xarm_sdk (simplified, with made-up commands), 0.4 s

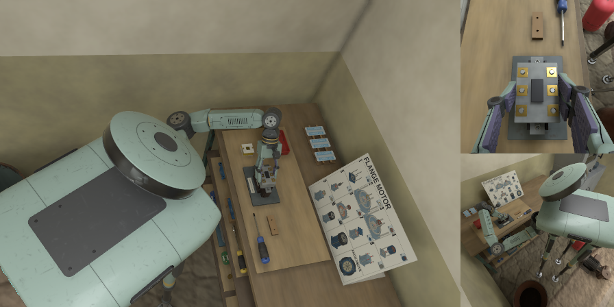R 626 -94 100, -28 -47 -84, -86 51 0, 57. Base. Camera -134 -335 1341, 48 27 -83, 71 -67 19
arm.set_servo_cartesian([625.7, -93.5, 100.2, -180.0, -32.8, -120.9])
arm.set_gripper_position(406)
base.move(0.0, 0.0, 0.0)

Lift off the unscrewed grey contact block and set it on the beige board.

arm.set_servo_cartesian([625.8, -93.7, 107.7, -180.0, -32.9, -120.9])
arm.set_gripper_position(342)
base.move(0.0, -0.1, 0.0)
